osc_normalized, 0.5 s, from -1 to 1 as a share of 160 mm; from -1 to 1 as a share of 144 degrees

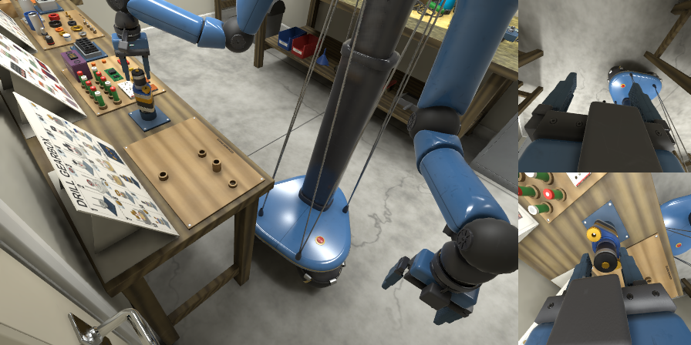R 384 -550 976, 3 -3 -100, -84 54 -4, 50. L 476 403 924, 0 0 -100, 0 -100 0, 94. Base. Camera 832 242 1484, -56 -36 -75, -61 79 7

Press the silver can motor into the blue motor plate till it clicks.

[0.018, 0.178, 0.252, -0.035, -0.015, 0.141, -0.07, 0.000, 0.000, 0.000, 0.000, 0.000, 0.000, -1.00, 0.000, 0.000, 0.000]
